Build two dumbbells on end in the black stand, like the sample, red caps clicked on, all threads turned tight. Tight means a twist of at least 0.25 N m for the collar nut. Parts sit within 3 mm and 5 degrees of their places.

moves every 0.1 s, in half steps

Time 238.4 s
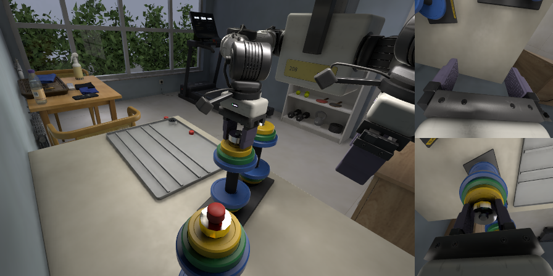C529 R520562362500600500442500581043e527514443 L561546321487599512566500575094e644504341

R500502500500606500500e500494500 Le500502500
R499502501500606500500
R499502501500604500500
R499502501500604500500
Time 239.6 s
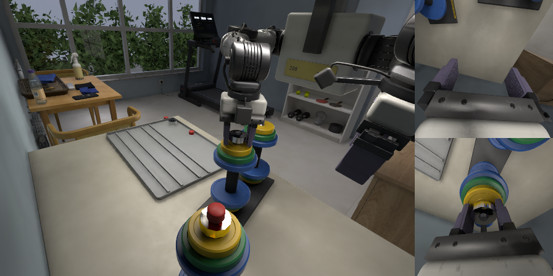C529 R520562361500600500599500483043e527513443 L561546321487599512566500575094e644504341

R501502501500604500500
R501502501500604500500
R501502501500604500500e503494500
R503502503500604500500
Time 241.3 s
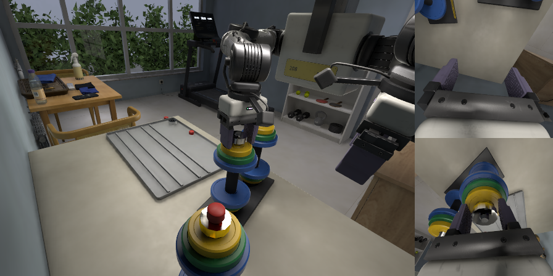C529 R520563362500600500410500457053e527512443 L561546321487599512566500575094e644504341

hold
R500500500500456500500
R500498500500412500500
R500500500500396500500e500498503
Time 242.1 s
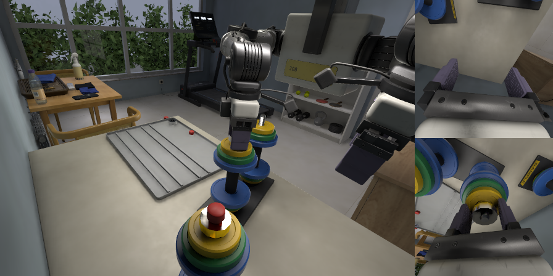C529 R520562362500600500508500400053e527513443 L561546321487599512566500575094e644504341

R500502500500396500500e501496499
R499500501500396500500
R500498500500396500500
R500500500500396500500
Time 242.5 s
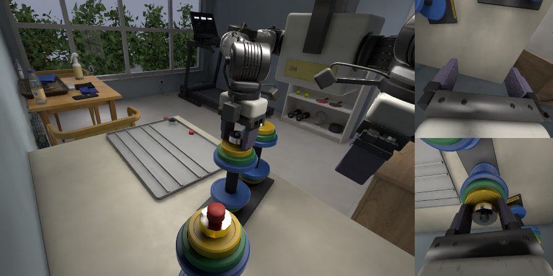C529 R520562362500600500576500435053e526513443 L561546321487599512566500575094e644504341

R500500500500396500500
R500500500500396500500
R500500500500396500500e503496500
R500500500500396500500
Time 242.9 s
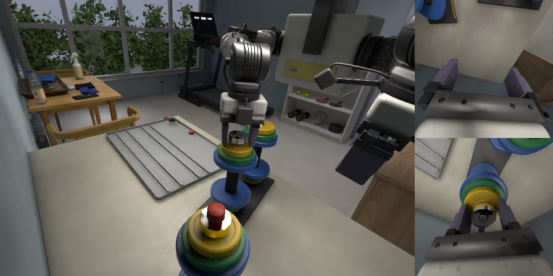C529 R520563362500600500600500507053e527514443 L561546321487599512566500575094e644505341

R500498500500396500500
R500498500500396500500
R500500500500396500500
R500500500500396500500e501498499
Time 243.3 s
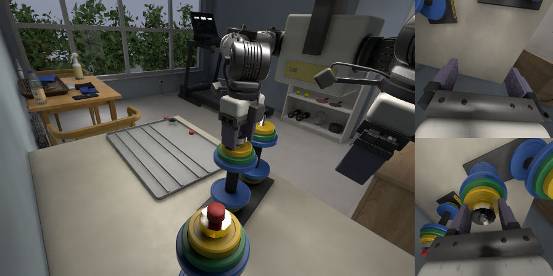C529 R520562362501600500565499576053e527514443 L561546321487599512566500575094e644505341

R500500500499396501500
R500500500499396501500
R500500500500396500500
R500498500500396500500e503496497
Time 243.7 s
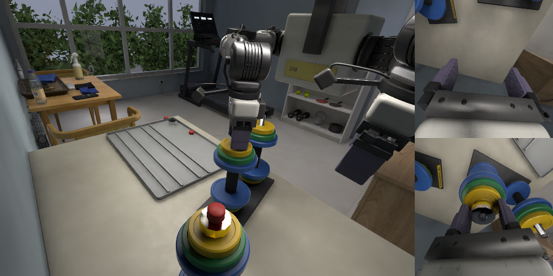C529 R520562362500600500493500600053e526514443 L561546321487599512566500575094e644504341

R500500500500396500500
R500500500500396500500
R500500500500396500460
R500500500499396501460e497494500
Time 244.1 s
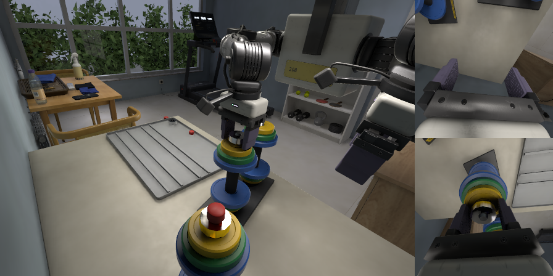C529 R520562362500600500424500565053e526515443 L561546321487599512566500575094e644505341

R500500500500404500460
R500498500500440500500
R503500500500478500500
R500500500500496500460
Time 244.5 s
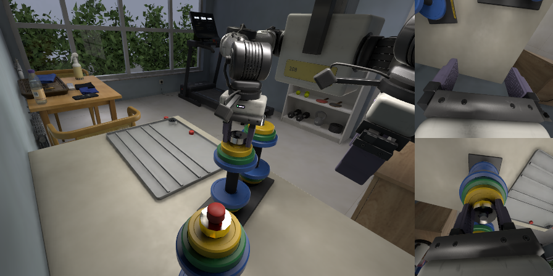C529 R520562362500600500406500533043e526514443 L561546321487599512566500575094e644505341

R500500500500500500490
R500500500500500500490
R500500500500500500490
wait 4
R500500500500544500500
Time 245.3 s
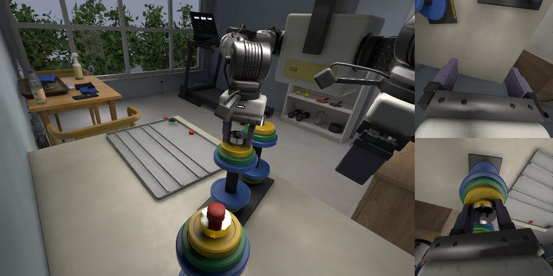C529 R520562362500600500407500537043e526514443 L561546321487599512566500575094e644505341

R500500500500588500500
R500500500500602500500
R500500500500604500500
R500500500500604500500e503494500
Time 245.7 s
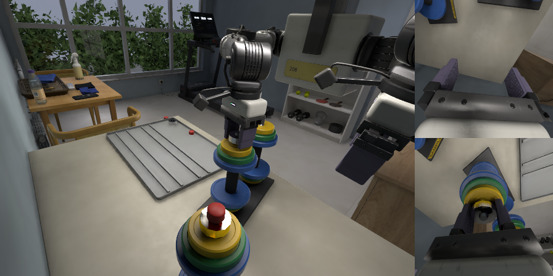C529 R520562362500600500459500591043e526515443 L561546321487599512566500575094e644505341

R499500501501604501500
R499500501501606501500
R499500501501606499500
R499500501501604499500e501496499 Le500502500
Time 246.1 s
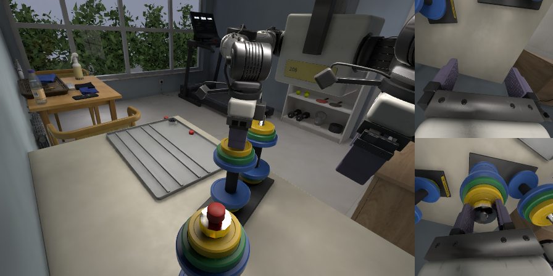C529 R520562361500600500536500593043e526514443 L561546321487599512566500575094e644505341

R500500503501604499500
R500500503501604499500
R500500503501604499500
R500500503501606499500e501496501
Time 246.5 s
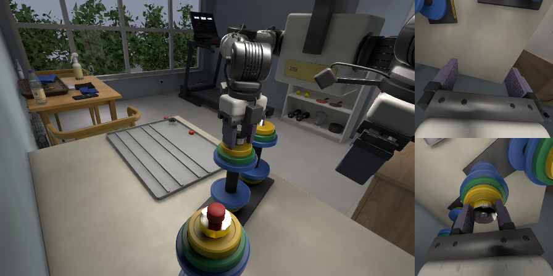C529 R520562361500600499591500541043e526514443 L561546321487599512566500575094e644505341

R500500503501606499500 Le501492501
R501500504501604499500
R503500503501604499500
R501500501501604499500
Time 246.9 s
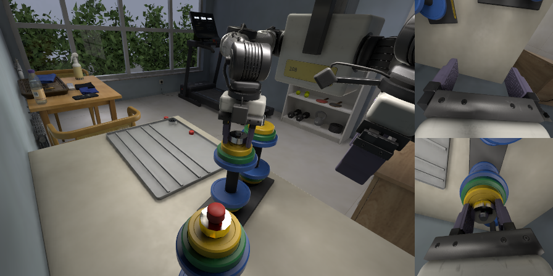C529 R520562362500600500593500464043e526514443 L561546321487598512566500575094e644504341

R501500501501604499500e504494499
R503500503501604499500
R503500503500604500500
R503500503500604500500
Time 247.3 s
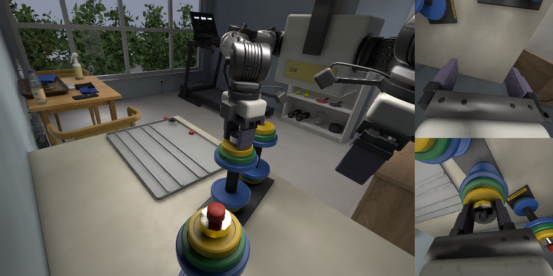C529 R520562362500600500541500409043e526513443 L561546321487599512566500575094e644504341

R501500501500604500500e499494501
R501500501501604499500
R503500500501604499500
R503500500500604500500
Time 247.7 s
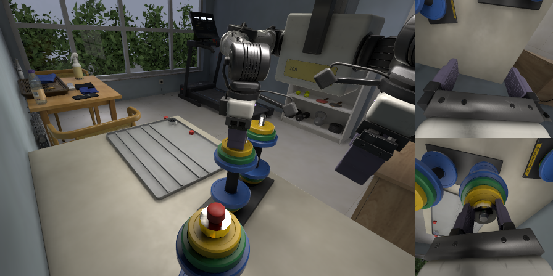C529 R520563362500600500464500407043e526513443 L561546321487599512566500575094e644504341

R503500500500604500511e501492499
R501500501500604500500
R503500500500596500500
R503500500500560500500
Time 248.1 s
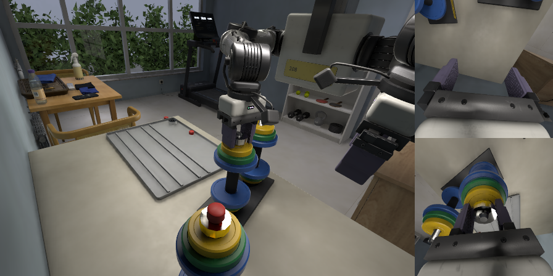C529 R520563362500600499412500453047e526512444 L561546321487599512566500575094e644504341

R503500500500522500500
hold
hold
hold
hold
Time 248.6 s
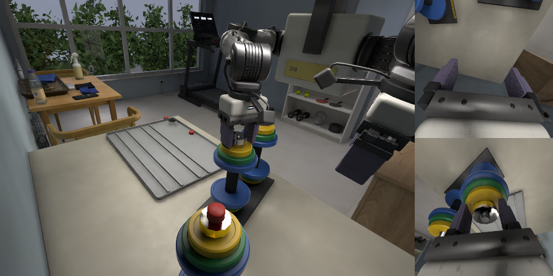C529 R520563362500600499410500457054e526512444 L561546321487599512566500575094e644504341

R500500500501456499500
R500500500501414499500
R500500500500398500500e501498499
R500500500500396500500
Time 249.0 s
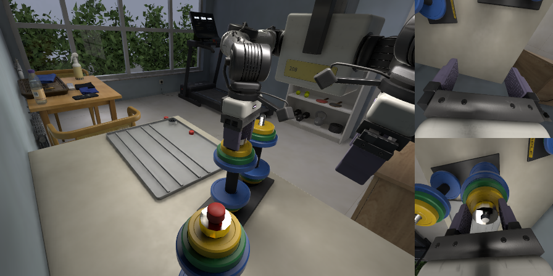C529 R520563362500600500451500413054e527512443 L561546321487599512566500575094e644504341

R500498500500396500500
R500500500500396500500
R500500500500396500500
R500500500500396500500e501498499
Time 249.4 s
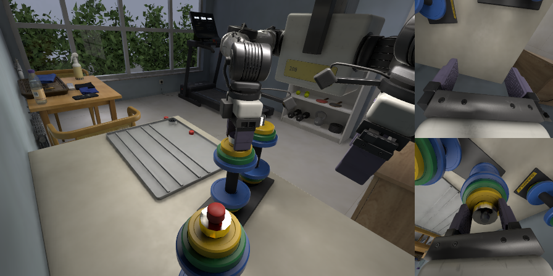C529 R520562362500600500527500404054e527513443 L561546321487599512566500575094e644504341

R500500500500396500500
R499500499500396500500
R500500500500396500500
R500500500500396500500e500496503
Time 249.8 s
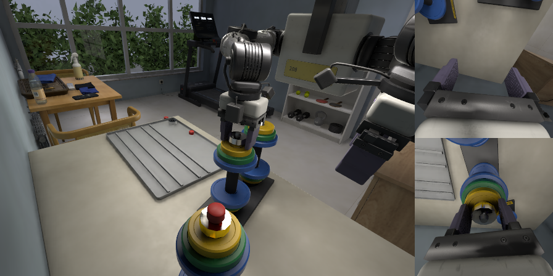C529 R520562362500600500587500451054e527514443 L561546321487599512566500575094e644504341

R500500500500396500500
R499498499500396500500
R500500500500394500500
R500500500500394500500
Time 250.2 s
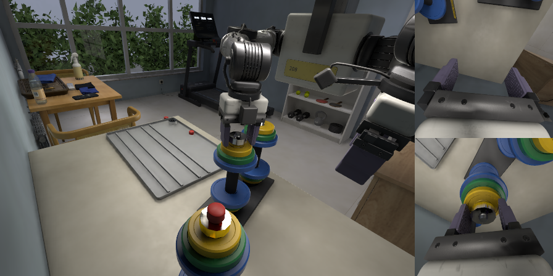C529 R520562362500600500596500527054e527514443 L561546321487599512566500575094e644504341

R500500500500396500500e499498501 Le500502500
R500500500499396501500
R500498500500396500500
R500500500500396500500
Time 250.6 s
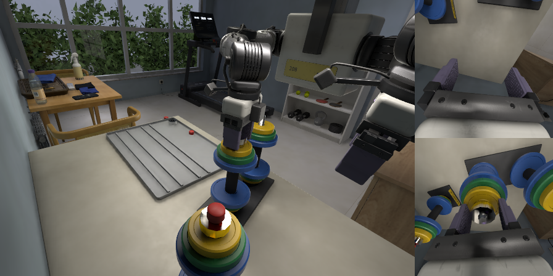C529 R520562362500600500549500587054e526514443 L561546321487599512566500575094e644504341

R501500499500396500500
R500500500500396500500e500496500 Le500502500
R500500500500396500500
R497498500500396500500
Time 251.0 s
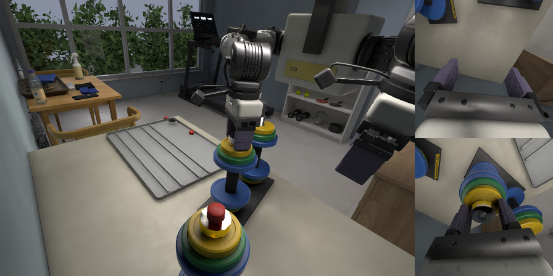C529 R520562362500600500473500596054e526514443 L561546321487599512566500575094e644504341

R500500500500396500500
R500500500500396500460
R500500500500396500460e500496500 Le500502500
R500500500500404500460
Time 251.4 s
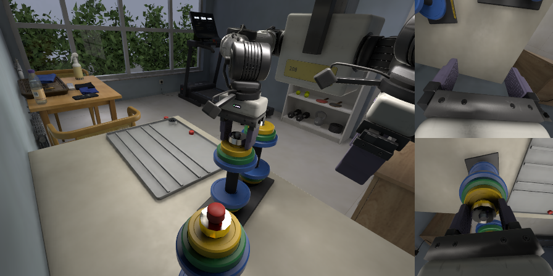C529 R520562362500600500413500550054e527514443 L561546321487599512566500575094e644504341

R500498500500440500500
R500500500500478500500
R500500500500496500460
R500500500500500500490
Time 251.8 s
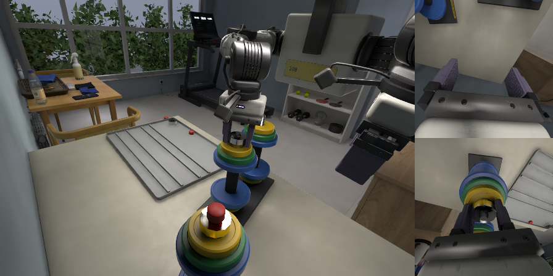C529 R520562362500600500406500533042e527514443 L561546321487599512566500575094e644504341

R500500500500500500490
R500500500500500500490
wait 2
R500500500500544500500
R500500500500588500500
R500500500500604500500e500496500 Le500500500
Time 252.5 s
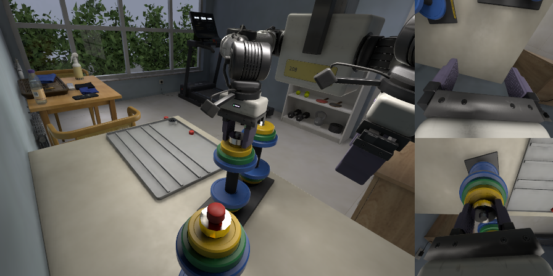C529 R520562362500600500427500569042e527515443 L561546321487599512566500575094e644504341

R500500500500604500500
R500500500500604500500
R500500500500604500500
R499500501500604500500e499496501
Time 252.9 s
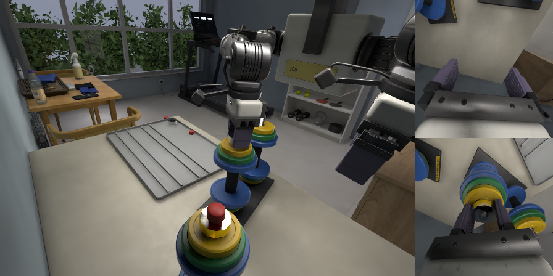C529 R520562362500600500497500600042e526515443 L561546321487599512566500575094e644504341

R499500501500606500500
R499500501500606500500
R499500501500604500500
R499500501500604500500e500492500
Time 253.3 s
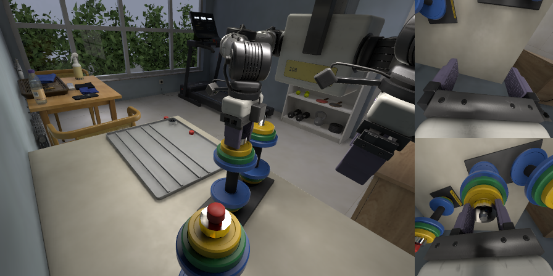C529 R520562361500600499569500573042e526514443 L561546321487599512566500575094e644505341

R499500501500604500500
R499500501500604500500
R500500503500604500500
R501500501501604499500
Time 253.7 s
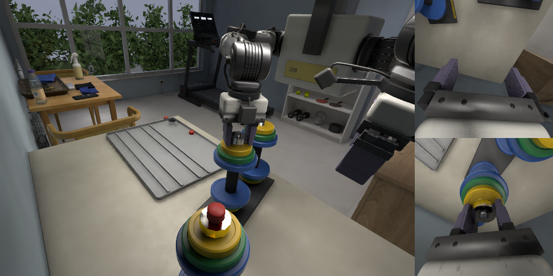C529 R520562362500600499600500503042e526514444 L561546321487599512566500575094e644505341

R501500501501604499500e504494496
R501500501501604499500
R501500501501604499500
R501500501501606499500
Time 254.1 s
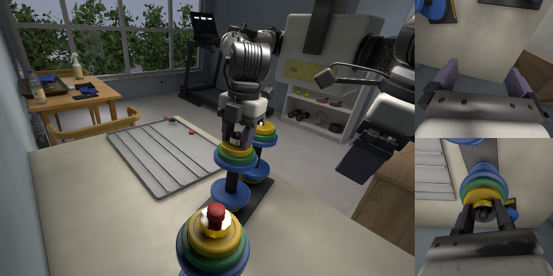C529 R520562361500600499573500431042e527513443 L561546321487599512566500575094e644505341

R503500503501604499500
R503500503501604499500e501494499
R503500503501604499500
R503500500501604499500
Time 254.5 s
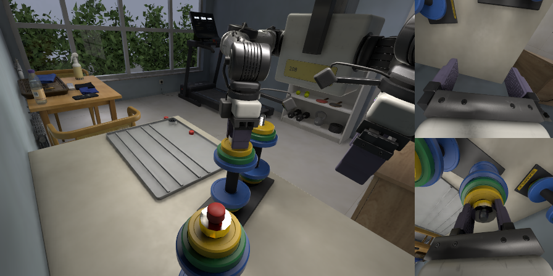C529 R520562362500600500503500400042e527513443 L561546321487599512566500575094e644504341

R503500500500604500500
R504500502500604500500e500494497
R503500500500604500512
R503500500500604500500
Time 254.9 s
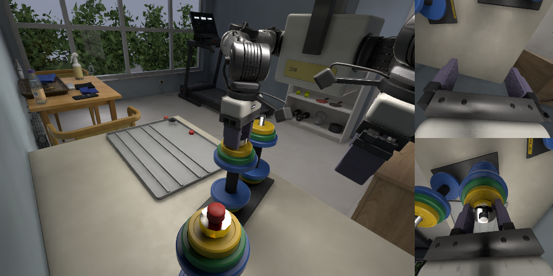C529 R520563362500600500431500427042e527512443 L561546321487599512566500575094e644505341

R503500500500596500500
R503500500500560500500
R501500499500522500500
R500500500
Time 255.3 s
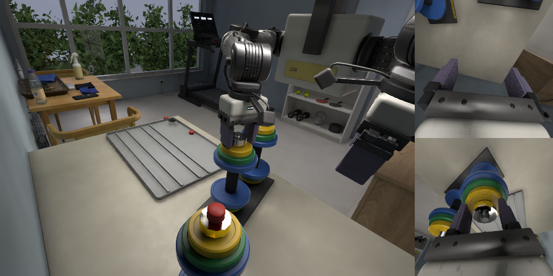C529 R520563362500600500410500457054e527513443 L561546321487599512566500575094e644505341

hold
hold
hold
R500500500501456499500e504496499
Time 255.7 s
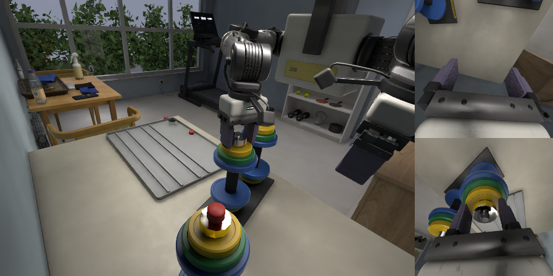C529 R520563362500600500412500453054e527513443 L561546321487599512566500575094e644505341

R500500500501414499500
R500500500500398500500
R500502500500396500500
R500500500500394500500
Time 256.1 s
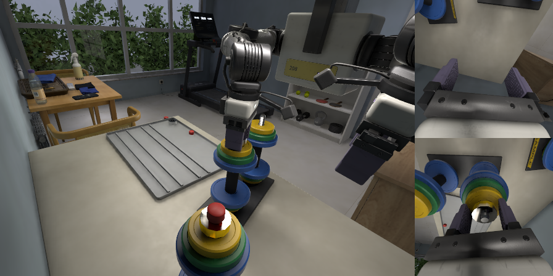C529 R520563362500600501469501405054e527513443 L561546321487599512566500575094e644504341

R500500500500396500500e500496500
R500500500500396500500
R500498500500396500500
R500498500500396500500
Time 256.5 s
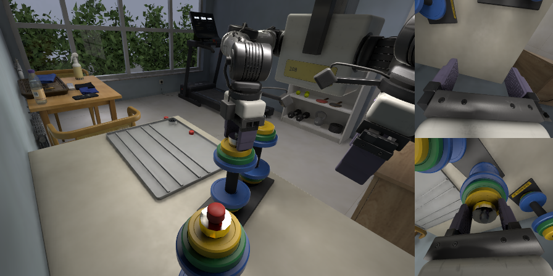C529 R520562362499600500545500411054e527513443 L561546321487599512566500575094e644505341

R500500500500396500500
R500500500500396500500e499498501
R499500501500396500500
R499500501500396500500
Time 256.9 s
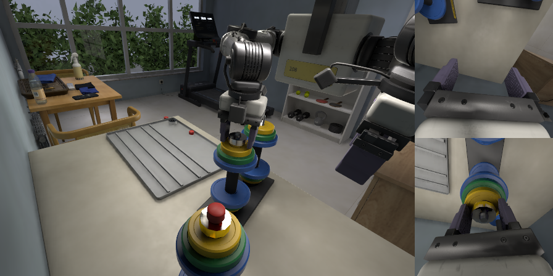C529 R520562362500600500595500469054e526513443 L561546321487599512566500575094e644505341

R500500500500396500500
R500500500501396501500e503498497
R500500500501396501500
R501500499500396500500
